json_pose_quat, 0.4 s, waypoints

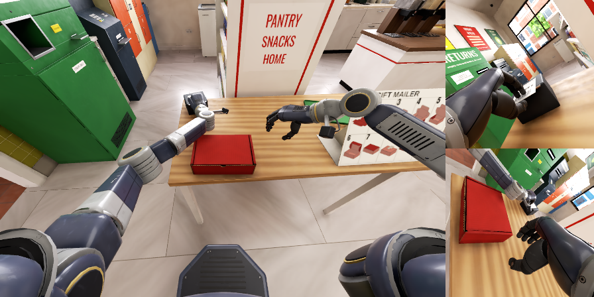R 507 -202 964, 17 13 -98, 56 81 21, 47, tips 15 16 124, 21 78 125, 4 78 125, -13 79 122, -27 81 109. L 815 129 879, 66 24 -71, -66 -25 -70, 11, tips 16 -36 123, 23 -62 125, 6 -62 124, -10 -40 66, -21 -39 59. Base. Head 0 50. Camera 111 -1 1346, 64 0 -77, 0 -100 0
{"right": {"position": [0.507, -0.202, 0.964], "rotation": [0.062, 0.299, 0.948, 0.090], "gripper": 0.047, "thumb": [0.015, 0.016, 0.124], "index": [0.021, 0.078, 0.125], "middle": [0.004, 0.078, 0.125], "ring": [-0.013, 0.079, 0.122], "little": [-0.027, 0.081, 0.109]}, "left": {"position": [0.815, 0.129, 0.879], "rotation": [0.312, -0.760, 0.527, -0.219], "gripper": 0.011, "thumb": [0.016, -0.036, 0.123], "index": [0.023, -0.062, 0.125], "middle": [0.006, -0.062, 0.124], "ring": [-0.010, -0.040, 0.066], "little": [-0.021, -0.039, 0.059]}, "base": [0.000, 0.000, 0.000], "head": [-0.002, 0.872]}

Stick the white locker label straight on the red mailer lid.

{"right": {"gripper": 0.048, "ring": [-0.013, 0.078, 0.122], "little": [-0.028, 0.081, 0.109]}, "left": {"position": [0.814, 0.129, 0.879], "gripper": 0.000, "thumb": [0.017, -0.047, 0.119], "index": [0.022, -0.054, 0.123], "middle": [0.006, -0.055, 0.122], "ring": [-0.010, -0.040, 0.062], "little": [-0.020, -0.039, 0.056]}, "head": [-0.004, 0.871]}
